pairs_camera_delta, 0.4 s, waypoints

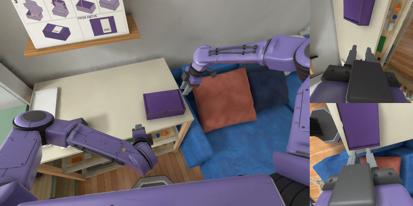R 154 -68 736, -22 57 79, -18 -82 54, 30. L -69 123 631, -15 -24 96, 12 96 26, 30. Base. Head -6 57. Camera 1519, 0 -54 -84

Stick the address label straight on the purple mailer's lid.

R: position x=-7 y=-17 z=+14 rotation rx=+1.0 ry=+2.5 rz=-0.6 | L: position x=-160 y=+58 z=-3 rotation rx=+17.6 ry=-5.3 rz=-0.4 | base forward=+0 left=+0 turn_left=+0.0 | head pan=-0.1 tilt=-0.1
